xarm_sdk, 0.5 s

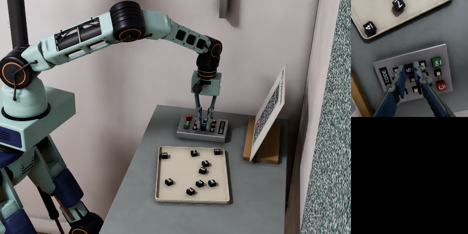R 472 387 57, 0 0 -100, -96 -27 0, 18. Base. Camera 1106 -1253 1067, -36 79 -49, 90 43 3
arm.set_servo_cartesian([471.9, 387.1, 56.9, 179.8, 0.1, -74.3])
arm.set_gripper_position(110)
base.move(0.0, 0.0, 0.0)

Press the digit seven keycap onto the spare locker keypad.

arm.set_servo_cartesian([472.7, 386.9, 56.1, 179.9, 0.1, -74.3])
arm.set_gripper_position(202)
